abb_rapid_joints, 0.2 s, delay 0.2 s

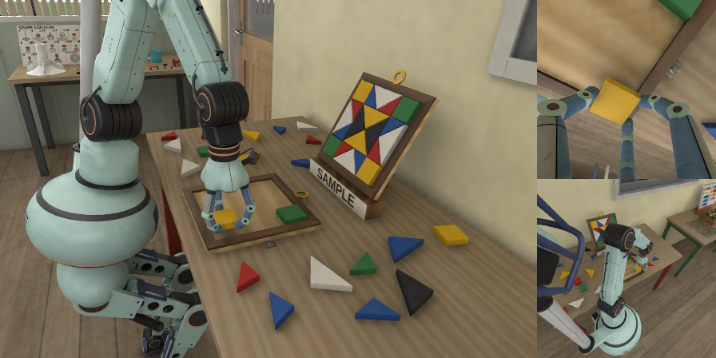R joints 67 13 118 14 46 13, 149 -375 875, 0 0 -100, 0 -100 0, 53, tips 0 -52 147, 23 14 147, -21 14 147. Torso joints 155. Base. Camera -36 -1009 1323, 36 81 -47, 92 -39 2
MoveAbsJ [67.0,12.9,117.9,14.4,45.5,13.5], vmax, fine, tool0;
g_MoveTo 53.0;
Set_thumb [0.0,-51.6,147.0];
Set_index [22.5,14.0,147.2];
Set_middle [-21.2,14.0,147.3];
Set_torso [155.0];
Set_base [0.0,0.0,0.0];

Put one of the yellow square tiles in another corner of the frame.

MoveAbsJ [66.2,14.6,118.9,15.0,42.8,13.3], vmax, fine, tool0;
g_MoveTo 38.2;
Set_thumb [0.0,-43.2,146.3];
Set_index [20.0,9.1,145.7];
Set_middle [-18.5,8.1,145.3];
Set_base [-0.1,0.0,0.0];
